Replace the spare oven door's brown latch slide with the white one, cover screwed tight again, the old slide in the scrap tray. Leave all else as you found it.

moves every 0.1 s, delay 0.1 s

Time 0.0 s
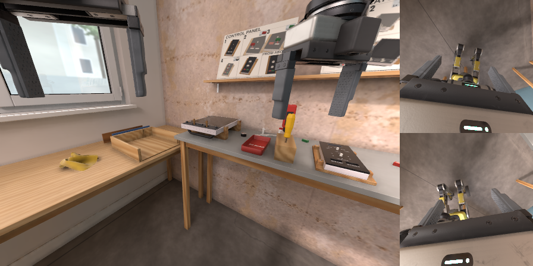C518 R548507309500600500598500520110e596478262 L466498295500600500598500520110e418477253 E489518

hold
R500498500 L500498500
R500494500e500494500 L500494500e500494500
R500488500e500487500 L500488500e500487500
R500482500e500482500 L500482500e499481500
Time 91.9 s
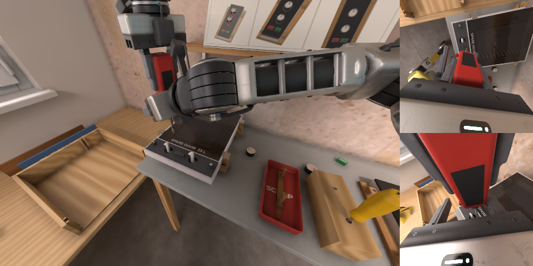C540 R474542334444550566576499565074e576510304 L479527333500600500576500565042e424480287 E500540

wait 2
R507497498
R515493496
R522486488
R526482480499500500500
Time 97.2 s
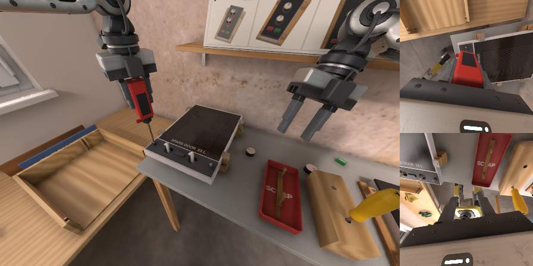C540 R555548312471592475595525483049e618516275 L459542339499600501576500565042e409489286 E500540

hold
L500509501
hold
L500510501
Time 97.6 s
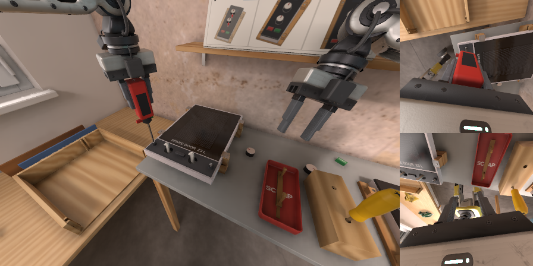C540 R555548312471592475595525483049e618516275 L459543339499600501576500565042e409489286 E500540

hold
hold
hold
hold
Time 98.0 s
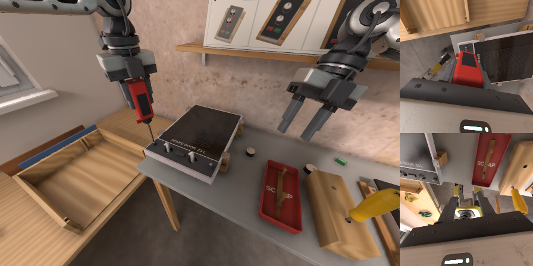C540 R555548312471592475595525483049e618516275 L459543339499600501576500565042e410489287 E500540

L499509500
hold
hold
L500510501
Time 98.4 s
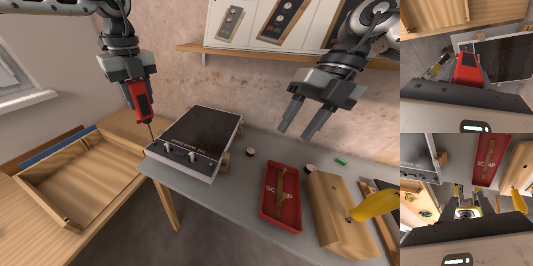C540 R555548312471592475595525483049e618516275 L459543339500600501576499565042e409489286 E500540

hold
hold
hold
hold
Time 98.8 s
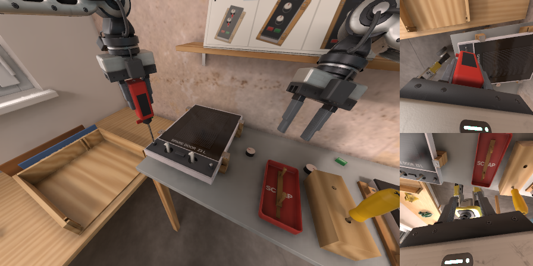C540 R555548312471592475595525483049e618516275 L459543339500600501575499567042e409489287 E500540

hold
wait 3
L500506500
L500502500500502500500
L500500500500500500500
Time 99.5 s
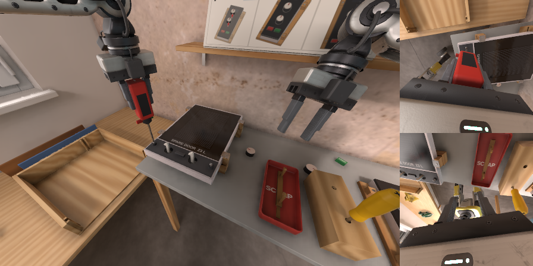C540 R555548312471592475595525483049e618516275 L459543339500600501575500566042e409489286 E500540

L500498500500498500500
L500496500500497500500
L500493500500497500500
L500484499
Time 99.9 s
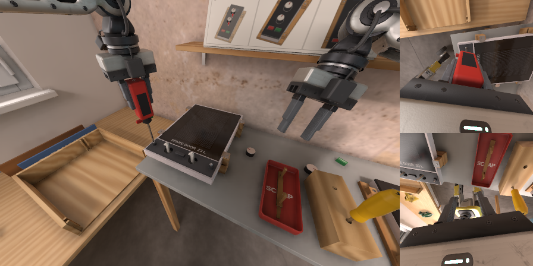C540 R555548312471592474595525483049e618516275 L459543339500600501573500568042e409489286 E500540

L502478498
L510473495
L521473490500501500500
L536482482e519486499
